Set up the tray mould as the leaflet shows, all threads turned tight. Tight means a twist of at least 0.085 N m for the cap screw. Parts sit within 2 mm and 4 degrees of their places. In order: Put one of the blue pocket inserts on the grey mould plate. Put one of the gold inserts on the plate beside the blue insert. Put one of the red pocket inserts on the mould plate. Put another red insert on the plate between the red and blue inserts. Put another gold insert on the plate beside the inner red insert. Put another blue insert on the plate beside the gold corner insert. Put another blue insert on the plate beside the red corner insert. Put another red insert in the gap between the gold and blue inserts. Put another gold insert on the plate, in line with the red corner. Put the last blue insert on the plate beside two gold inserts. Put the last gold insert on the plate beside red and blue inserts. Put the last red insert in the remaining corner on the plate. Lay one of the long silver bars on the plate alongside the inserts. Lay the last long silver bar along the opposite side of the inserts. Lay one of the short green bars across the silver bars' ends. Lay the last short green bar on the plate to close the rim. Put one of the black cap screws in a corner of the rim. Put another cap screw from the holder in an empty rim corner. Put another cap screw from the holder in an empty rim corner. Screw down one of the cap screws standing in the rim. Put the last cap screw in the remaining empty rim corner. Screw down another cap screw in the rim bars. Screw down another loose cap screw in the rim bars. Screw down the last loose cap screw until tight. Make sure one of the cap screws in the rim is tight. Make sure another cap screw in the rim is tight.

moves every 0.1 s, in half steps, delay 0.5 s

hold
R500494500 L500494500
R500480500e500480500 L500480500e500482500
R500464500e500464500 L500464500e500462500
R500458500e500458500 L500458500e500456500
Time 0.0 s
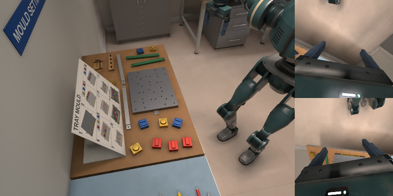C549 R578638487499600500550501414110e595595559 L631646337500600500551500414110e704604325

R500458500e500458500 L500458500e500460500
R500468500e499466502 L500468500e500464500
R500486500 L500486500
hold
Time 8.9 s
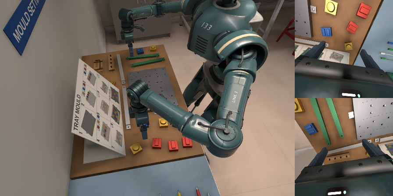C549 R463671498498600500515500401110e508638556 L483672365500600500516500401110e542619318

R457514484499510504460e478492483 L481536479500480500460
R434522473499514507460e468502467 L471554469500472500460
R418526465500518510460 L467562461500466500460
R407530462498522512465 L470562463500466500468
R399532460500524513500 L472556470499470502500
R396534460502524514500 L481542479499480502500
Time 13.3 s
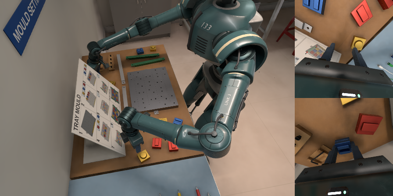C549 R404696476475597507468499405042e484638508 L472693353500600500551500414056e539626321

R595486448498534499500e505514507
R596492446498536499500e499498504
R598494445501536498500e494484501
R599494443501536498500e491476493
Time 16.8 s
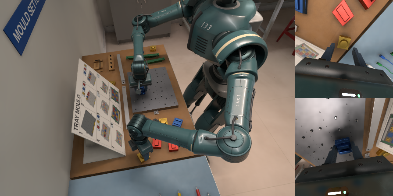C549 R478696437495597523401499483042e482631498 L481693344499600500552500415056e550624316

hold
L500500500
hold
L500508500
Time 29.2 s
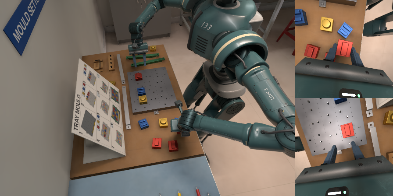C549 R479687485504595468401499486046e517625568 L521690377498592540600500505042e576616312

R532506607517506501500 L437494601503496500500
R532508605517504501500 L436492603502496501500
R526508592514504501500 L437492601500496500500
R520506577513504500500 L437494601500496500500
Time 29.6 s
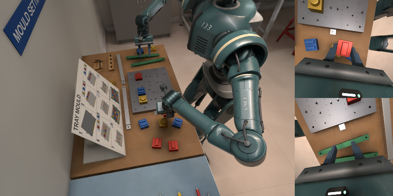C549 R486689513501598482400499491046e534615577 L505688402496592540600500509042e550633318

R517508559508502499500 L439494599502494501500
R511512537506502499500 L441496596
R507512521 L446502587502496501500
R502510507 L454510573
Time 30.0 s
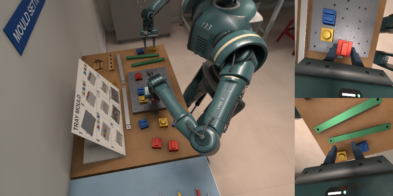C549 R492690533500600493400499494046e549606580 L493687422495592540599500511042e528642335

L469518549502498501500
R498502499 L486528524
L496526505
L500516500
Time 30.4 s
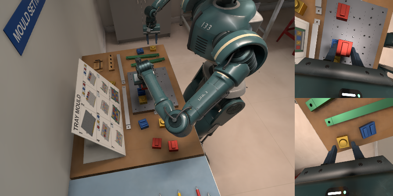C549 R495692544500600498400500496046e552603580 L480686443494592540599500515042e513645355

hold
hold
L500500500
hold
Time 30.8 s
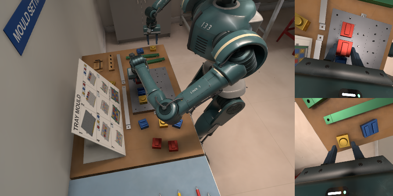C549 R495693545500600498400500497046e552603580 L474692453493591540599500516042e510647363

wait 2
R503516500502500501510 L503506500498500499500
R504530501502498501500 L503512500
R503538500 L503512500
R501538498 L500508500
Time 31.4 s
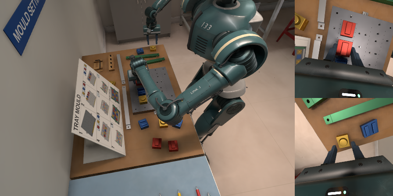C549 R495693544500600498400500497046e552603580 L474693453493591540599500516042e511648363

R502532501 L500508500
R502522501 L500508500
R500510500 L500506500
L500506500
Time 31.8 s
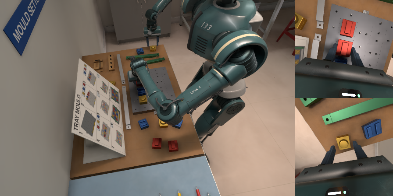C549 R495699544499600499400499496056e550604580 L475695453494592540599500516042e511648363

R500500500 L503512500
L501514498
L500510500
hold
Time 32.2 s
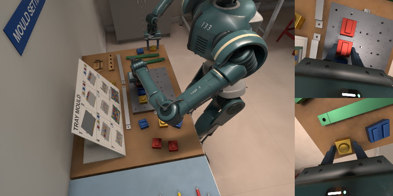C549 R496704544499600499400499496056e548606579 L475696453494592540599500516042e511649363

hold
L500500500
hold
hold
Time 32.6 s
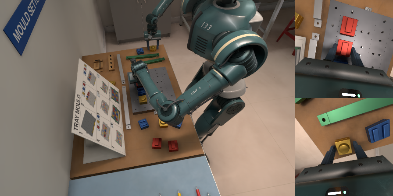C549 R496704544499600499400499496056e548606579 L475698453493592540599500516042e512650363

hold
R500500500500500500460 L500500500500500500510
R500500500500500500460 L500500500500500500504
R500500500500500500460
R500500500500500500460
R500500500500500500490
R500500500500500500490
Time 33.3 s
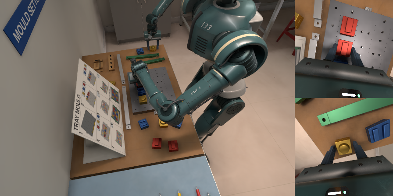C549 R496704544499600499400499496054e548606579 L475698453493592540599500516048e512650363

R500498500500500500490
R500482500 L500484500
R500460497 L500464497
R497446475 L503454474494496498500
R495444445500498500500 L506454448488494498500
R493456415500496500500 L506468418484492498500
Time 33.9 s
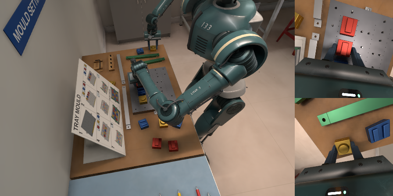C549 R496704544499600499400499496042e548606579 L475698453493592540599500516046e512650363

R493476397500496500500 L508488397481492495500
R492488389500496500500 L510502391481492495500
R490492384500496500500 L510506388481490495500
R491494386500496500500 L512508389479490494500
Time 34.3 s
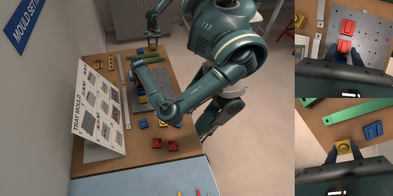C549 R495694539499600499400499495042e549605580 L475689447493593535598500519046e511645359

R493494384498494499500e402564450 L512508389479492494500
R493496384e400560436 L512508392482492493500
R491496386500496500500e403558425 L510508398482492493500
R493494387500494500500e409552412 L509506412484494495500
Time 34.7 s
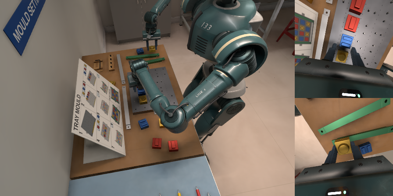C549 R494690518499600499400499492042e534617576 L477688426494597523597500525046e516640345

R493494387 L506506428488494496500
R493494387499496502500 L506510448490496497500
R494496393499496502500 L505514468494498498500
R494506408497496500500 L501512486498498499500
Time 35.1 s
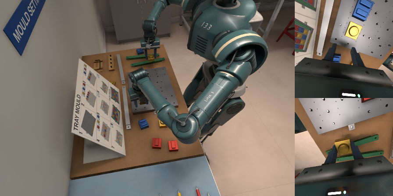C549 R492688490499600499401499488042e512631563 L480690399497600507595500532046e525635334

R496514425498496499500 L501508496498498499500
R498522455
R498528483
R501522498 L499500502
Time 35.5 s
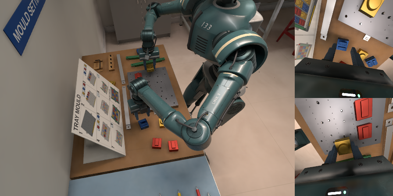C549 R490687465499600499401499485042e496639540 L481692387500600500594500535046e529633330

R502510501
R500504500
hold
hold
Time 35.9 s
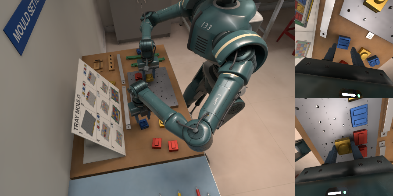C549 R489691454500600499401500484042e492643530 L481693387500600499593500536046e529634330

hold
hold
R500506500502500501500 L500516500500500500510
R502510501 L498532499
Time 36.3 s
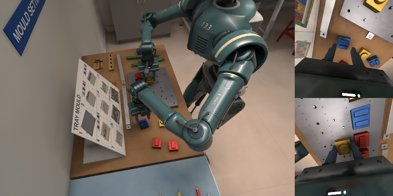C549 R490694454500600499401499484042e492644530 L481693387500600499593500536046e529634330

R502510501 L498540499502500501500
R502508501 L500538500
R500508500 L500532500
R500508500 L500522500
R500510500 L500510500
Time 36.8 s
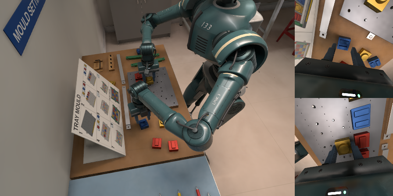C549 R490695454499600499401499484042e493644530 L481696387500600499593500536055e529635330

R500512500
hold
hold
R500504500500500500510 L500500500500500500460
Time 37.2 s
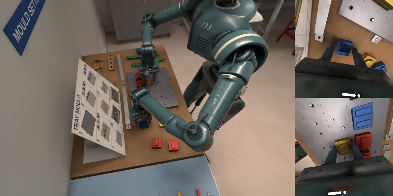C549 R490697454499600499401499484042e493645530 L480704387500600500593500536056e530638331

R500504500500500500504 L500500500500500500460
L500500500500500500460
L500500500500500500460
R500494500 L500496500500500500490
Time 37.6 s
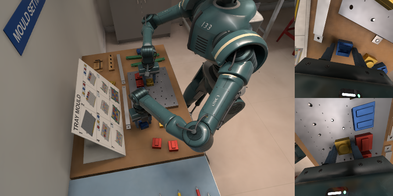C549 R490698454499600499401499484042e493646530 L480704387500600500593500536056e530638331

R499474502 L500478500500500500490
R498454509 L502454504500500500490
R493448538500498500500 L509440527500502500500
R485456570 L518440555500508500500
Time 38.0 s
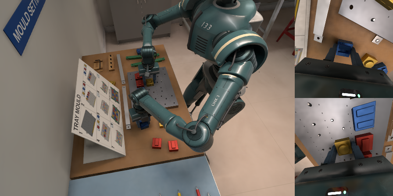C549 R490699454499600499401499484046e493646530 L480704387500600500593500536042e530638331

R480474596500496500500 L528454584500514500500
R477492609500496500500 L535476600498516499500
R477504615500496500500 L536486606498516499500
R476506617500496500500 L534490601500514500500
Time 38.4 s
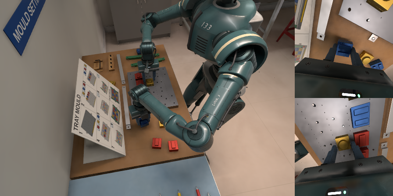C549 R489690458499600499401499483046e493642534 L482696389500600500594500535042e529635331

R475506618 L531500586500512500500
R476506617501496498500 L524512566500510500500
R475506615 L513524536
R476506617500496500500 L504530514503502500500
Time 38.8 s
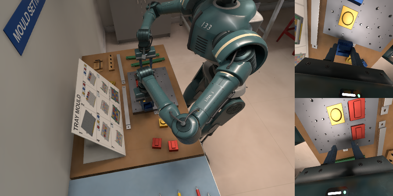C549 R484687481498600499402498480046e504634555 L489689409500600499597500524042e519637341

R477504612 L499520502
R476504607502496501500 L498508499
R481506595 L500504500
R484508577500498500500
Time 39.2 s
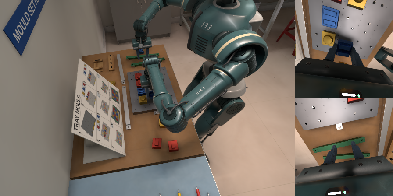C549 R479689507499600499402499478046e520624570 L494691424500600498599501517042e513641352

R489510552500498500500
R493514531
R496512515
R499506504
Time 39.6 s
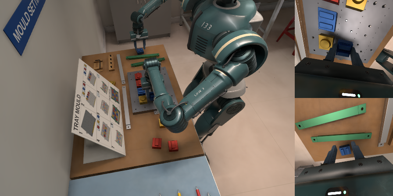C549 R474690530499600499403499475046e532617576 L494694424500600500599500517042e513642352

hold
R501502498
hold
hold
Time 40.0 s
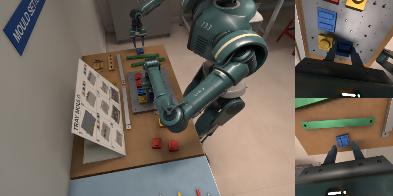C549 R472693538499600499403499474046e534616576 L494694424500600500599500517042e513642352

hold
R501514498500498500514 L501504498
R502530497 L501510496498502499500
R504540498 L500510497
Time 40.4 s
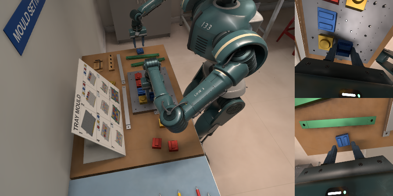C549 R472693538499600499403499474046e534616576 L494694424500600500599500517042e513642352

R503540500500498500500 L500506500
R501532498 L502506501
R501522498 L500508500
R500510500 L500510500
L500512500
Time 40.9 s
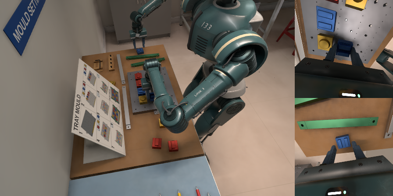C549 R472698538499600499404499474059e533618576 L494696424500600499599500516042e514643352

L500510500
hold
L500502500500500500500
hold
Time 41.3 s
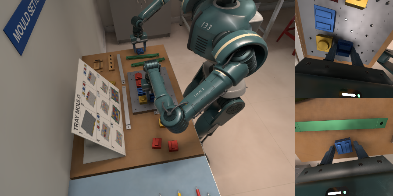C549 R473704538499600499404499473060e532620575 L494697424500600499599500516042e514643352

L500500500
hold
hold
hold
R500500500500500500460 L500500500500500500510
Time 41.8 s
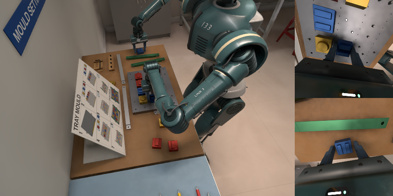C549 R472704538499600499404499473060e532620575 L494698424500600499599500516042e514644352

R500500500500500500460 L500500500500500500504
R500500500500500500460
R500500500500500500460
R500498500500500500490
R500484500500500500490 L500484500
R500464497500500500490 L500462497
R505448481500486500500 L502452476499504502500
R508444458500466500500 L504454447499508502500
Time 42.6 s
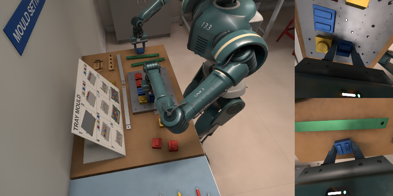C549 R472704538499600499404499473046e532620575 L494698424500600499599500516046e514644352

R513456429500452500500 L504470418498510499500
R520472408500444497500 L503488400500512497500
R521484399501440498500 L504500393501514498500
R520490395500440500500 L506506390500514500500
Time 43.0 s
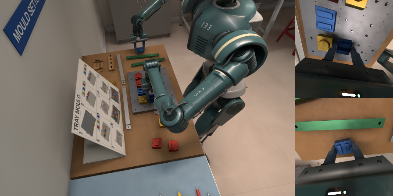C549 R473699537499600499404499471046e533617576 L494693423500600499599501516046e514640350

R521492397498440499500 L506508393500512500500
R522494395498438499500 L505506391500512500500
R522492395500440500500e435530453 L505506394500512500500
R521492397500440500500 L504506398500512500500
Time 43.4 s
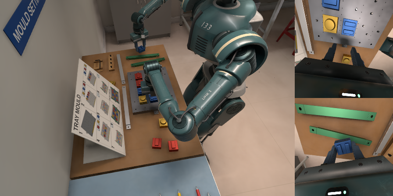C549 R477690518499600500426499433046e527621573 L495688401500600499600500506046e525634333

R520494401498444499500 L503508413498510499500
R519498405498446499500 L503508428498508499500
R517506421500454500500 L502510453500506500500
R514514437499462502500 L502512468500504500500
